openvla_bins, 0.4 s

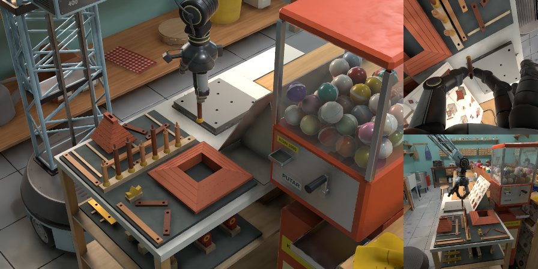R -6 -122 1830, 1 75 66, -19 -65 74, 7, tips 0 -17 175, 30 112 167, 0 14 178, -30 112 167. Camera 2041, -2 -79 -62

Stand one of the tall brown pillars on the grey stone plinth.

174 82 176 128 128 128 0 128 128 128 128 121 132 128 128 128 128 121 132
